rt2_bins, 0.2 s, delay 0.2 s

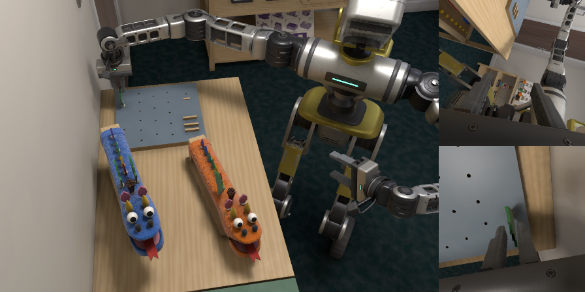R 252 -728 105, 0 0 -100, 59 -81 0, 16. L 329 57 202, -44 -84 -31, -15 -27 95, 56. Base. Camera 1109 84 1107, -59 -28 -76, -44 90 1

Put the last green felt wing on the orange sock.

0 128 128 117 128 128 128 219 128 128 128 128 128 128 125 128 128 128
